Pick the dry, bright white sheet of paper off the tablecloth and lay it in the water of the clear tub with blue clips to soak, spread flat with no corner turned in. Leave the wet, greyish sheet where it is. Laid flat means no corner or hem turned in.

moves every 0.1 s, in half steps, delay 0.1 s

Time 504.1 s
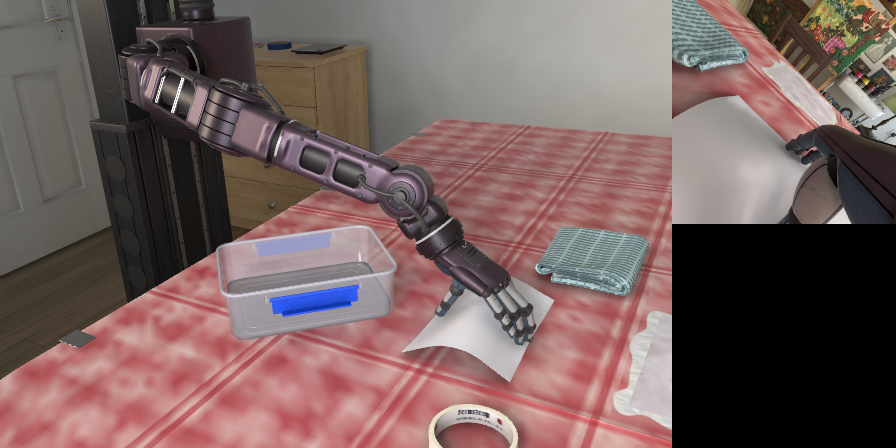C523 R544610427503600498586496449081t513480599i517588604m503594604r489588602l476587587e464547466

R499494504t500510504m500494501
Rt500506503
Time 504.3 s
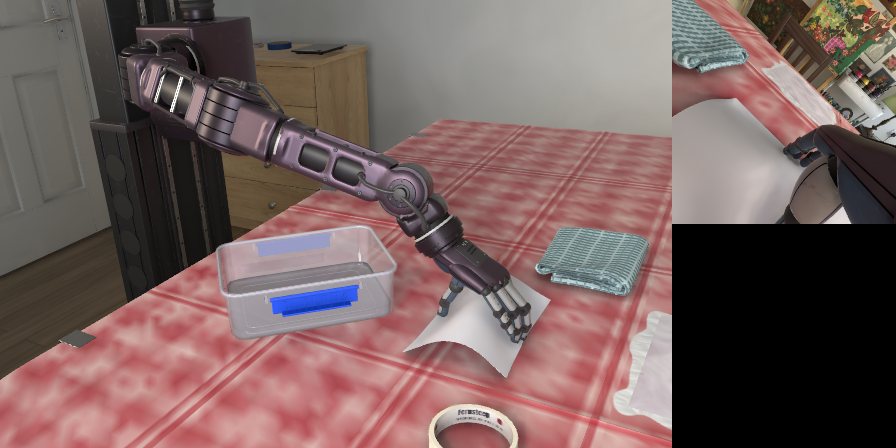C523 R543609427503600498586497449081t513485601i517584606m503589605r489587602l476585587e464547466

Rt500506502m500497500l500501500
hold
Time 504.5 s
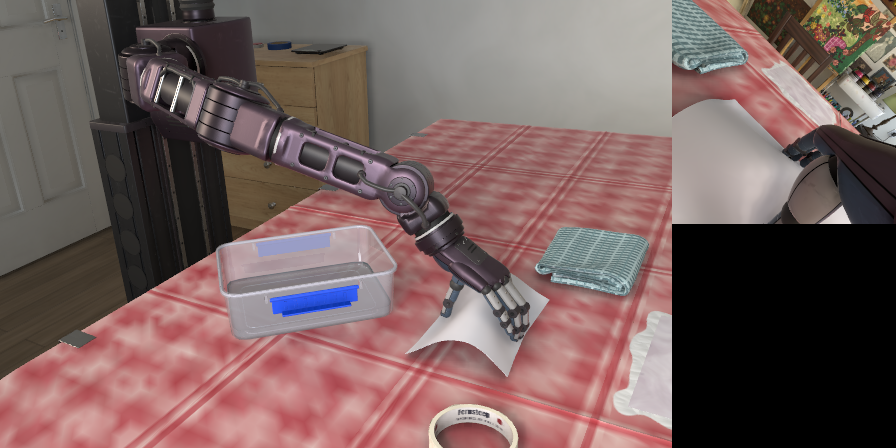C523 R544609427502600498586497449081t513488603i517583606m503587605r489586602l476585587e464547466

Rt500507502i500501500m500497500r500495500l501496502
Rt500524504i500490501m500491500r500492500l501493503
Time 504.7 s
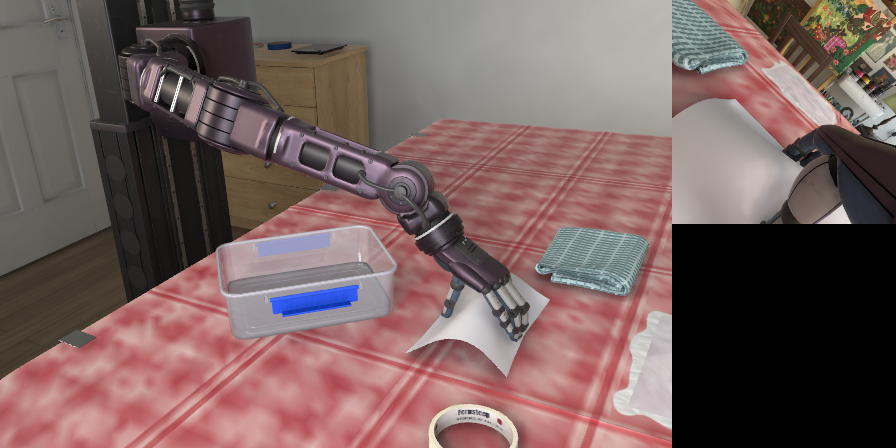C523 R543609427502600498586497449081t513490603i517583606m503586605r489586602l476585587e464547466

Rt501517501i501504498m500488500
R499500501t502523501i501490502m500486501
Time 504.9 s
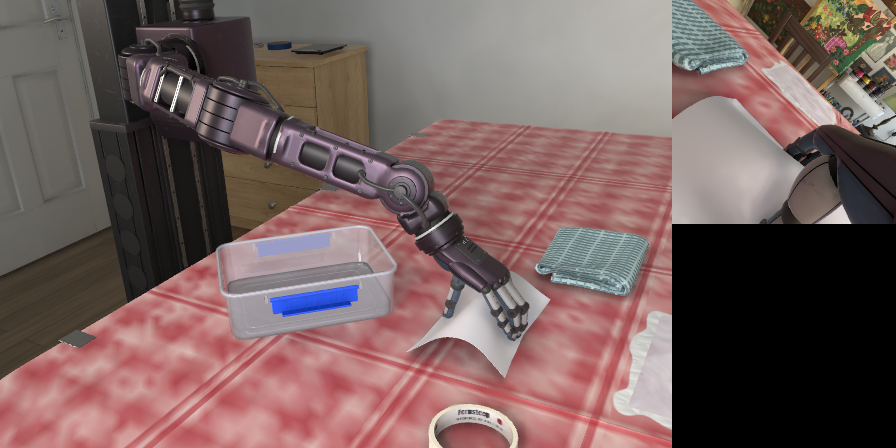C523 R543609427502600498586497449070t512497605i517579607m503581605r489580602l477579590e464546466

Rt504525499i501484501m500489502
Rt503520499i500484501m500490501
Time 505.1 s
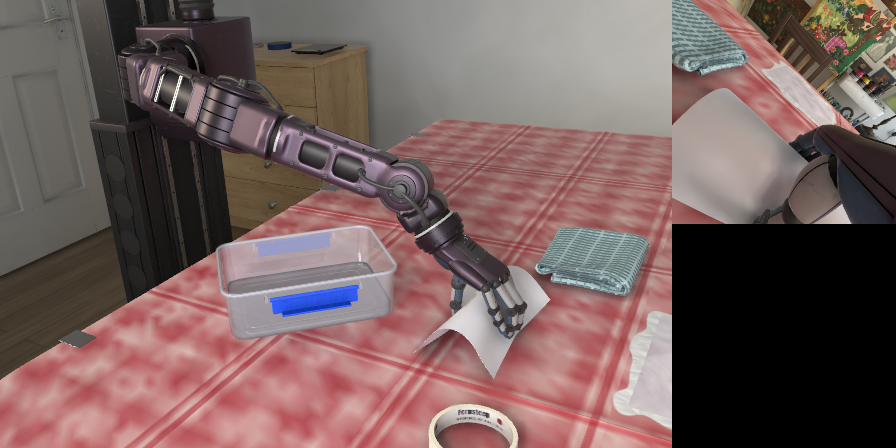C523 R543608427502600498586497449057t513508605i518579607m503574605r489579602l478576591e464546466

Rt503518498i500488500m500489500
Rt501510498i500490499m500488499
